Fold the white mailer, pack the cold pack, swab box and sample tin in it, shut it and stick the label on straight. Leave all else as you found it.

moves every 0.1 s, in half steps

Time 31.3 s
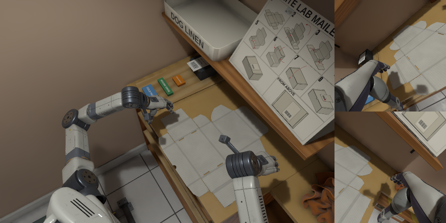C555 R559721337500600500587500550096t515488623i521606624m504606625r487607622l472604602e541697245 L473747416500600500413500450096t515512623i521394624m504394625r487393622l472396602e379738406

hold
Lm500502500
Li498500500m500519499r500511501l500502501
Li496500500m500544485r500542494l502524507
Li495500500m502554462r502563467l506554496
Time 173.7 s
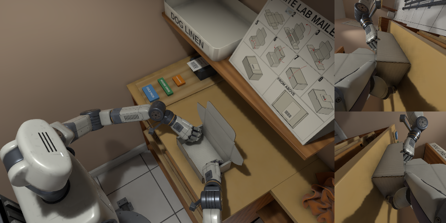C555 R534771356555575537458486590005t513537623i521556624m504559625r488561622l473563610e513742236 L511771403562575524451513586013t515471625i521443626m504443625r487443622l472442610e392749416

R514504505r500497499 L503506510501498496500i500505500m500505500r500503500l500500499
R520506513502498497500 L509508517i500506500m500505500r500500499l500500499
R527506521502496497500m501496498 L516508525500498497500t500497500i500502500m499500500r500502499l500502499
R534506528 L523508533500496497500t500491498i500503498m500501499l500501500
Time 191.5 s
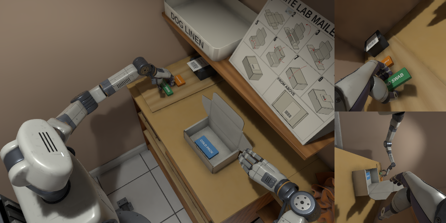C555 R561725343507567574412469537094t515492624i521601626m504601625r487602622l472601604e528720245 L476771482500600500411500454046t515484624i521422626m504423625r487422621l473420609e386733428

Lt500496500i500505500m500505500r500505500l500504500
Li500505500m500505500r500505500l500504500
Lt500496500i500506500m500505500r500505500l500504500
Lt500496500i500506500m500505500r500505500l500504500
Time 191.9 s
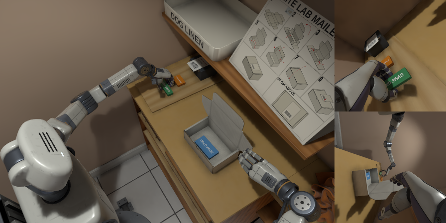C555 R561725343507567574412469537094t515492624i521601626m504601625r487602622l472601604e528720245 L476771482500600500411500454037t515480624i521426626m504429625r487428621l473425609e386733428

Lt500496500i500506500m500505500r500505500l500504500
Lt500496500i500506500m500505500r500505500l500504500
Lt499501500i500507500m500499500r500505500l500505500
Li500507500m500499500r501500500l500505500
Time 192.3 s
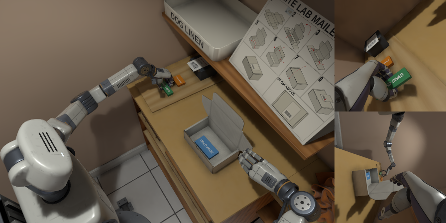C555 R561725343507567574412469537094t515492624i521601626m504601625r487602622l472601604e528720245 L476771482500600500411500454032t516479625i521431626m504432626r487434622l473430609e386733428

Li500508500r500499500l500505500
Lt500494500i500503499m500502500r500501500l500505500
Lt501488498i500505498m500504499
Lt502484496i500507497m500505498r500502499
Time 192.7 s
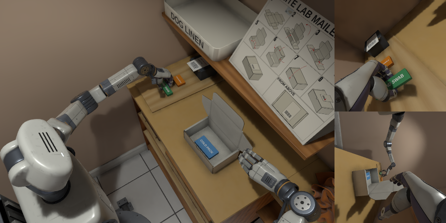C555 R561725343507567574412469537094t515492624i521601626m504601625r487602622l472601604e528720245 L476771482500600500411500454031t515479625i521433626m504433626r487434622l472437609e386733428

Lt501485497r500503499
L500502500i499509498
L500490500t500487497r500502500
L500474500
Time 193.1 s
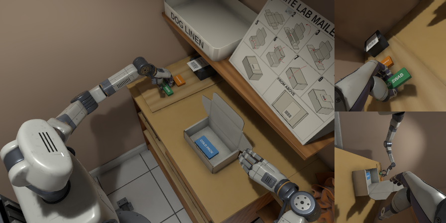C555 R561725343507567574412469537094t515492624i521601626m504601625r487602622l472601604e528720245 L476771482500600500411500454029t516477624i521433626m504434625r487435622l472437609e386733428

L500448500
L500436500
L500450500
hold
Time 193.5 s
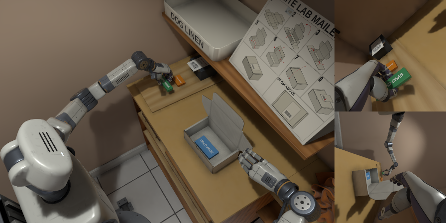C555 R561725343507567574412469537094t515492624i521601626m504601625r487602622l472601604e528720245 L476761482500600500411500454029t516477624i520433626m504434625r487434622l472437609e386730430

hold
hold
L510470477500498500500
L521444450500496500500e500486507
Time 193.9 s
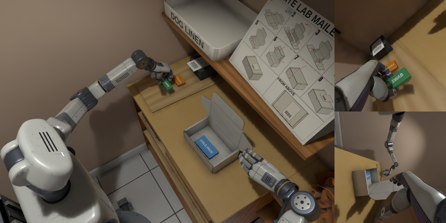C555 R561725343507567574412469537094t515492624i521601626m504601625r487602622l472601604e528720245 L476759481499600500411499454029t516477624i520433626m504434625r487434622l472437609e386729430

L533442422500496500500
L540468405500494500500
L545488396500494500500
L545494396500494500500
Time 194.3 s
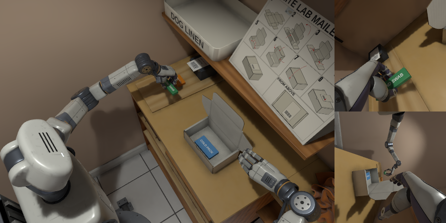C555 R561725343507567574412469537094t515492624i521601626m504601625r487602622l472601604e528720245 L484751464500600500413500451029t516477624i520433626m504434625r487435622l472437609e388730430

L546494397500494500500
L549496394t499487497m501503499r501503499
L552496396498496499500
L552498396
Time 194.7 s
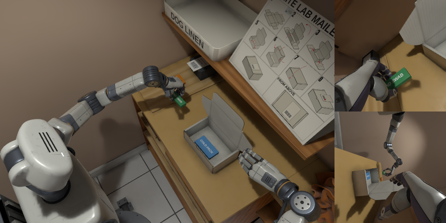C555 R561725343507567574412469537094t515492624i521601626m504601625r487602622l472601604e528720245 L493750444500600501415500448029t516478624i520434626m504434625r488435622l472437609e395733427

L554498400499496502500
L554498400
L558498401
L559500404
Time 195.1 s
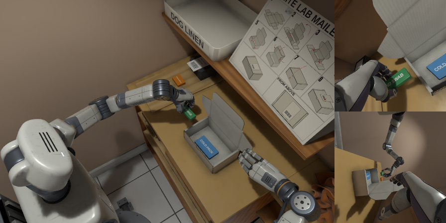C555 R561725343507567574412469537094t515492624i521601626m504601625r487602622l472601604e528720245 L504750425500600500416500446029t516478624i520434626m504434625r488435622l472437609e408736422

L560502402
L559502404e569500462
L560500405e570496458
L562502404e569496452
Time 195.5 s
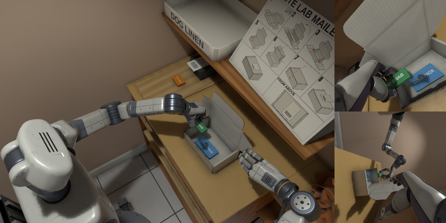C555 R561725343507567574412469537094t515492624i521601626m504601625r487602622l472601604e528720245 L515750406499600500416499446029t516478624i520434626m504434625r488435622l472437609e422736414

L560510405e566500447
L554526413e555504449
L539560439
L520586467
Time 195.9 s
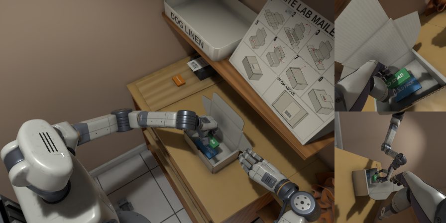C555 R561725343507567574412469537094t515492624i521601626m504601625r487602622l472601604e528720245 L526755390499600500416499446029t516478624i520434626m504434625r488435622l472437609e433737405

L506590489
L501566498500500497500i500508498m500502500r500502499
L500536500
hold
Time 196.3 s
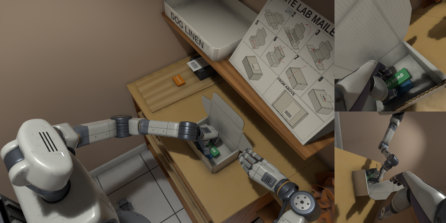C555 R561725343507567574412469537094t515492624i521601626m504601625r487602622l472601604e528720245 L527768389500600500416500446029t515478624i521434626m504433625r488435621l472437609e430743402

R500500500
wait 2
Lt500493499i500504499m500501500r500501500
Lt500499500i500500501m500500501r500500501
Lt500502500i500498500m500498500r500498500l500498500
Lt500504500i500496500m500495500r500496500l500495500
Lt500504500i500496499r500496499l500495500
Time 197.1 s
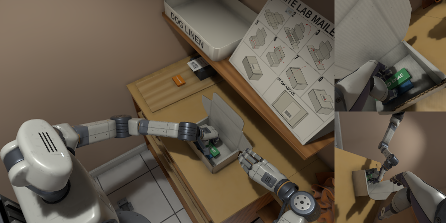C555 R561725343507567574412469537094t515492624i521601626m504601625r487602622l472601604e528720245 L527768388501600500416500446033t515480624i521431626m504432625r488432622l472435610e430743402

Lr500497500
Lt500504500
hold
L497494500t500504500
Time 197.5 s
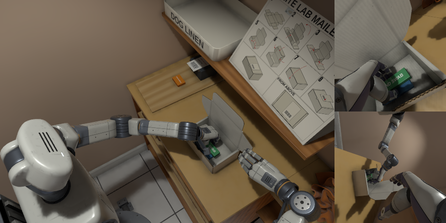C555 R561725343507567574412469537094t515492624i521601626m504601625r487602622l472601604e528720245 L527769389500600500416500446038t515481624i521428626m504428626r487429622l472432609e430743402

L497476500t500504500
L498446503t500502500i500497500m500498500r500497500l500497500
L498414506t500497500l500492500
L485408526t500498501i500496500m500496500r500495500l500490500e508460529
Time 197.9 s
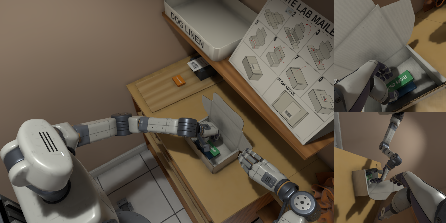C555 R561725343507567574412469537094t515492624i521601626m504601625r487602622l472601604e528720245 L526760389500600500416500446043t515484624i521426626m504427626r487427622l472428610e432740403

L465430556
L447464585t500503500i500496500m500495500r500495500l500494500
L438488596
L438498601t500505500i500495500m500495500r500495500l500495500
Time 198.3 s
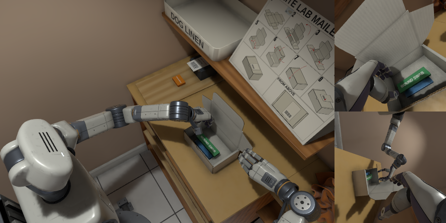C555 R561725343507567574412469537094t515492624i521601626m504601625r487602622l472601604e528720245 L518750402500600500416500446048t515485624i521422626m504422626r487422622l472419610e424737412

L438500601r500496500
L439500599t500505500i500495500m500495500r500495500l500496500
L439500602e426490544
L445500604t500504500i500496500m500496500r500496500l500497500e431484540
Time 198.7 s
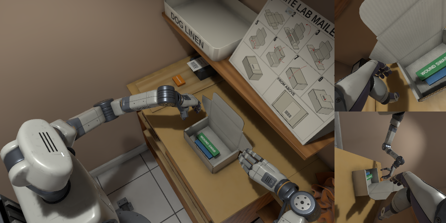C555 R561725343507567574412469537094t515492624i521601626m504601625r487602622l472601604e528720245 L506750422500600500416500446058t515490624i521417626m504417626r487416622l472414610e410736421

L450500608500502500500
L460500608t500503500i500498500m500497500r500497500l500497499
L466500613500504500500
L475500615500504500500i500499500
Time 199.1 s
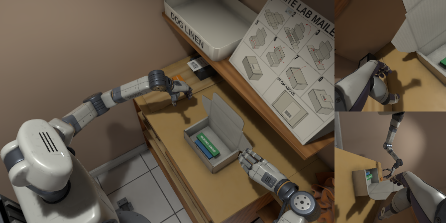C555 R561724343507567574412469537094t515492624i521601626m504601625r487602622l472601604e528720245 L497750443500600500415500448065t515493625i521414626m504413626r487413622l472411609e399733427

L482500615500506500500r500499500
L488500617502506501500
L495498618502506501500
L498500617501506498500
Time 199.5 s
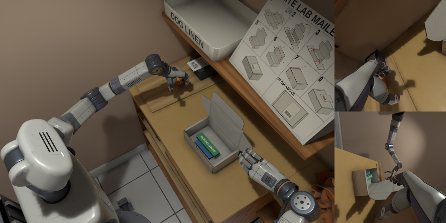C555 R561725343507567574412469537094t515492624i521601626m504601625r487602622l472601604e528720245 L494750465499600500413499451065t515493624i521413626m504413626r487412622l472410609e399728429

L499500616501506498500
L500514611501506498500
L500534598500506500500
L500544573
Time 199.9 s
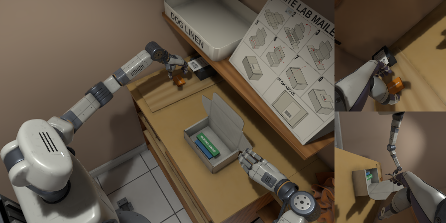C555 R561725343507567574412469537094t515492624i521601626m504601625r487602622l472601604e528720245 L494753487500600499411500455065t515493624i521413626m504413626r487412622l472410609e408720430

L501528538503502500500
L503510510503502500500
hold
hold
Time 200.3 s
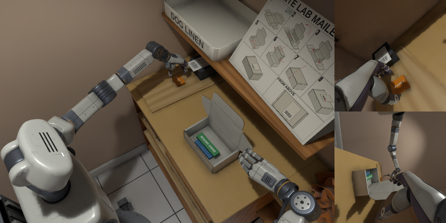C555 R561725343507567574412469537094t515492624i521601626m504601625r487602622l472601604e528720245 L494756491500600500410500456065t515493624i521413626m504413626r487412622l472410609e411719429

L503540500500498500500
L504576501500496500500
L503588500
L503562502
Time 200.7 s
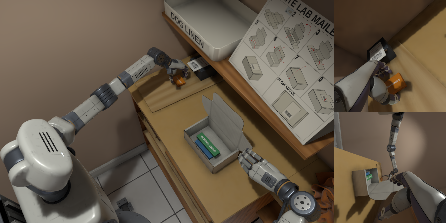C555 R561725343507567574412469537094t515492624i521601626m504601625r487602622l472601604e528720245 L495767491500600500411500455065t515493624i521413626m504413626r487412622l472410609e412722427

L502534501500498500500
hold
hold
hold
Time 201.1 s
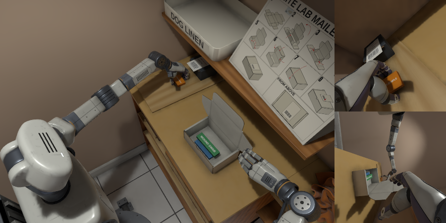C555 R561724343507567574412469537094t515492624i521601626m504601625r487602622l472601604e528720245 L495771492500600500411500454065t515493624i521413626m504413625r487412622l472410609e413723427

hold
Lt500495500i500504500m500505500r500505500l501507501
hold
Li500504500m500505500r500505500l500506500
Lt500496500i500504500m500505500r500505500l500504500
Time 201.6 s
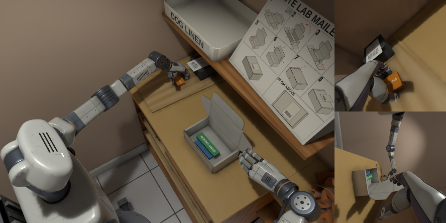C555 R561725343507567574412469537094t515492624i521601626m504601625r487602622l472601604e528720245 L495771492500600500411500454058t515489624i521416626m504417625r487417622l473417610e413723426

Lt500496500m500505500r500505500l500504500
Lt500496500i500504500m500505500r500505500l500504500
Lt500496500i500504500m500505500r500505500l500504500
Lt500496500i500505500m500505500r500505500l500504500
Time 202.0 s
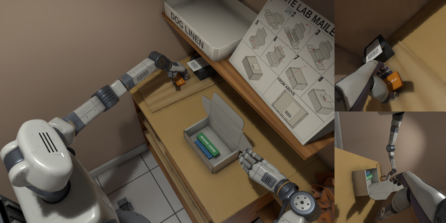C555 R561725343507567574412469537094t515492624i521601626m504601625r487602622l472601604e528720245 L495771492500600500411500454050t515485625i521419626m504423625r487423622l473422609e413723427

Lt500496500m500505500r500505500l500504500
Lt500501500i500505500m500500499r500501500l500504500
Li500505500m500499500r500499500l500504500
Li500506500l500505500
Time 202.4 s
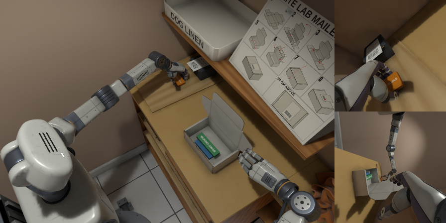C555 R561725343507567574412469537094t515492624i521601626m504601625r487602622l472601604e528720245 L495771492500600500411500454048t515486625i521422626m504424625r487425622l473427609e413723427

Li500506500l500504500
Li500507500l500505500
Lt500498500i500503500r500501500l500499500
Lt500492499i500504499m500502500l500497500
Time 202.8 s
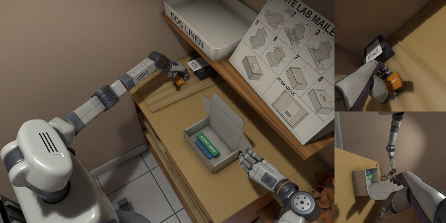C555 R561725343507567574412469537094t515492624i521601626m504601625r487602622l472601604e528720245 L495771492501600500411500454047t515486625i521425626m504424625r487425622l473431609e413723427

Lt500487498i500506498m500503499r500502500
L497504500t501485498i500508498m500504499r500502499
L497496500t501487498i500509498r500503499
L497482500t500487498i500510498m500504499l500501500
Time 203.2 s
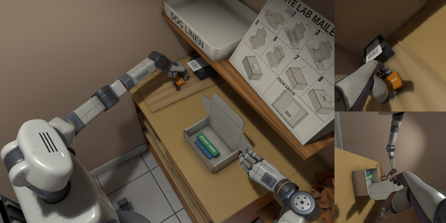C555 R561725343507567574412469537094t515492624i521601626m504601625r487602622l472601604e528720245 L495771492500600500411500454044t516484624i521425625m504425625r487426621l472429609e413723427

L499460502r500502500
L500438500
L501440498
L500464500
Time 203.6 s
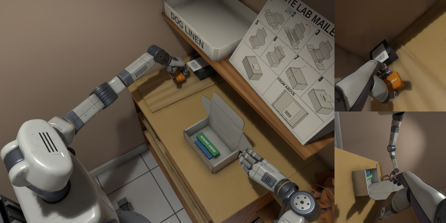C555 R561724343507567574412469537094t515492624i521601626m504601625r487602622l472601604e528720245 L495761492500600500411500454044t515484624i521426625m504425625r487426622l472430609e412721428

hold
hold
hold
L501470473
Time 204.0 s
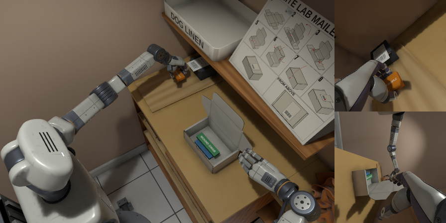C555 R561725343507567574412469537094t515492624i521601626m504601625r487602622l472601604e528720245 L495760492500600500411500454044t515484624i521426625m504425625r487426622l472430609e412720428

L500444444500498500500e456512511
L499444413502496501500
L498468398500494500500
L499488386500494500500
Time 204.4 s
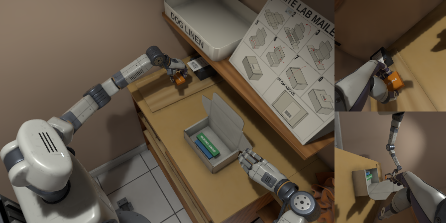C555 R561724343507567574412469537094t515492624i521601626m504601625r487602622l472601604e528720245 L495751475500600500413500451044t515484624i521426625m504425625r487426622l472430609e403724430

L501494387500494500500
L503496384499496502500
L505496385497496500500
L512496386497496500500
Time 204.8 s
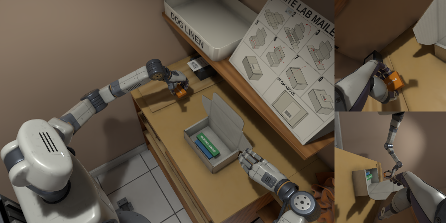C555 R561725343507567574412469537094t515492624i521601626m504601625r487602622l472601604e528720245 L495750453500600500414500448044t515484624i521426625m504425625r487426622l472430609e398730428

L518498385500496500500
L527498390500496500500
L534500390
L543498395
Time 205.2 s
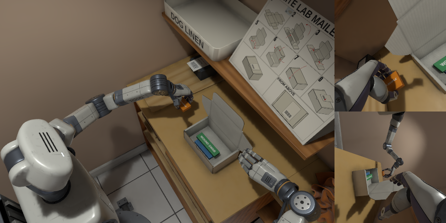C555 R561725343507567574412469537094t515492624i521601626m504601625r487602622l472601604e528720245 L501750432500600500416500446044t515484624i521426625m504425625r487426622l472430609e403735425

L549498394e562506472
L555498399499498502500e567502468
L558500401
L562502404
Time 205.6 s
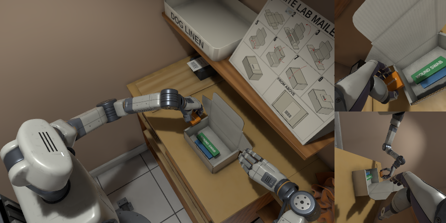C555 R561725343507567574412469537094t515492624i521601626m504601625r487602622l472601604e528720245 L512750412500600500416500446044t515484624i521426625m504425625r487426622l472430609e415736418

L562502404
L562502404
L558508408
L547536423
